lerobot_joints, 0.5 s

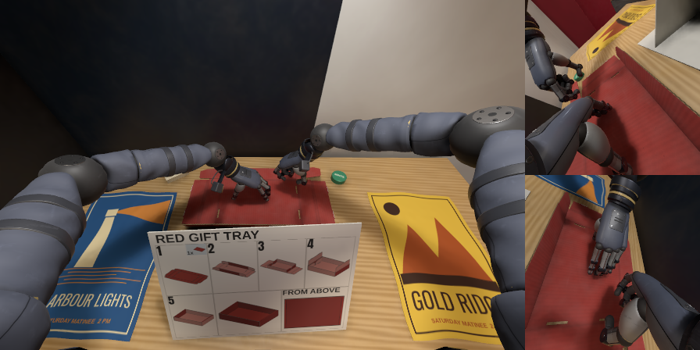R joints 93 25 -125 75 116 -35 -23, 590 -102 871, -11 -17 -98, 47 86 -20, 24, tips 16 20 106, 16 74 107, 6 44 74, -10 40 66, -21 39 60. L joints 75 24 -104 69 118 -43 -61, 560 43 824, 0 3 -100, -2 100 3, 96, tips 15 12 123, 21 -106 124, 4 -106 125, -13 -107 122, -28 -104 102. Torso joints 731. Base. Head 0 49. Camera 129 0 1440, 66 0 -75, 0 -100 0
{"right_j1.pos": 93.5, "right_j2.pos": 24.6, "right_j3.pos": -124.6, "right_j4.pos": 75.5, "right_j5.pos": 115.5, "right_j6.pos": -35.2, "right_j7.pos": -23.5, "right_grip.pos": 25, "right_thumb_x.pos": 16.4, "right_thumb_y.pos": 19.9, "right_thumb_z.pos": 106.2, "right_index_x.pos": 16.5, "right_index_y.pos": 73.6, "right_index_z.pos": 107.1, "right_middle_x.pos": 6.2, "right_middle_y.pos": 43.6, "right_middle_z.pos": 73.9, "right_ring_x.pos": -9.9, "right_ring_y.pos": 40.2, "right_ring_z.pos": 66.2, "right_little_x.pos": -21.3, "right_little_y.pos": 39.3, "right_little_z.pos": 59.8, "left_j1.pos": 75.3, "left_j2.pos": 23.7, "left_j3.pos": -104.4, "left_j4.pos": 68.8, "left_j5.pos": 117.7, "left_j6.pos": -43.1, "left_j7.pos": -60.7, "left_grip.pos": 100, "left_thumb_x.pos": 15.0, "left_thumb_y.pos": 12.1, "left_thumb_z.pos": 123.0, "left_index_x.pos": 21.1, "left_index_y.pos": -105.8, "left_index_z.pos": 124.2, "left_middle_x.pos": 3.9, "left_middle_y.pos": -106.2, "left_middle_z.pos": 125.3, "left_ring_x.pos": -12.6, "left_ring_y.pos": -106.8, "left_ring_z.pos": 121.6, "left_little_x.pos": -28.1, "left_little_y.pos": -104.4, "left_little_z.pos": 102.2, "t1.pos": 731.4, "forward.pos": 0.0, "left.pos": 0.0, "turn_left.pos": 0.0, "pan.pos": -0.1, "tilt.pos": 48.8}

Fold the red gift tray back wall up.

{"right_j1.pos": 92.3, "right_j2.pos": 20.7, "right_j3.pos": -125.0, "right_j4.pos": 70.4, "right_j5.pos": 105.7, "right_j6.pos": -34.6, "right_j7.pos": 1.7, "right_grip.pos": 25, "right_thumb_x.pos": 16.3, "right_thumb_y.pos": 19.8, "right_thumb_z.pos": 106.2, "right_index_x.pos": 16.2, "right_index_y.pos": 73.5, "right_index_z.pos": 107.1, "right_middle_x.pos": 6.1, "right_middle_y.pos": 43.5, "right_middle_z.pos": 74.5, "right_ring_x.pos": -9.9, "right_ring_y.pos": 40.2, "right_ring_z.pos": 66.3, "right_little_x.pos": -21.0, "right_little_y.pos": 39.3, "right_little_z.pos": 59.9, "left_j1.pos": 73.9, "left_j2.pos": 22.4, "left_j3.pos": -103.9, "left_j4.pos": 66.1, "left_j5.pos": 118.1, "left_j6.pos": -43.3, "left_j7.pos": -62.5, "left_grip.pos": 100, "left_thumb_x.pos": 15.3, "left_thumb_y.pos": 11.6, "left_thumb_z.pos": 123.4, "left_index_x.pos": 21.1, "left_index_y.pos": -105.7, "left_index_z.pos": 124.2, "left_middle_x.pos": 3.8, "left_middle_y.pos": -106.4, "left_middle_z.pos": 125.3, "left_ring_x.pos": -12.5, "left_ring_y.pos": -106.9, "left_ring_z.pos": 121.5, "left_little_x.pos": -28.1, "left_little_y.pos": -104.4, "left_little_z.pos": 102.2, "t1.pos": 732.3, "forward.pos": -0.2, "left.pos": 0.0, "turn_left.pos": 0.0, "pan.pos": -0.1, "tilt.pos": 49.0}
